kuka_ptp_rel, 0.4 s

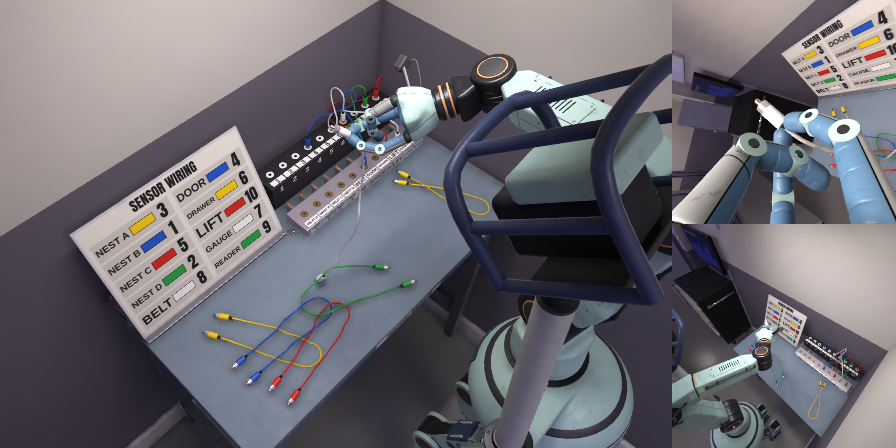R joints 13 -23 121 74 59 87, 403 120 510, 62 69 -37, -26 -27 -93, 15, tips 0 28 101, 8 4 144, -9 4 144. Torso joints 287. Base. Camera -89 673 1240, 41 -43 -80, -72 -70 0

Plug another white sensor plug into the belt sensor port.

PTP_REL {A1 4.08, A2 1.35, A3 -15.25, A4 -4.60, A5 8.35, A6 12.50}
GRIP(0.0)
